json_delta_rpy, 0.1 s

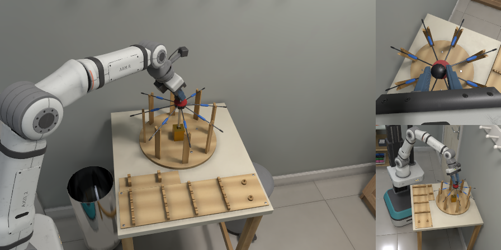R 668 252 218, 49 10 -87, 19 -98 0, 31. Camera 235 -482 880, 40 61 -69, 87 -50 6

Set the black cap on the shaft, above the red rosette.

{"arm": {"position": {"x": 0.4, "y": -1.1, "z": -0.6}, "grip": 0.23}}
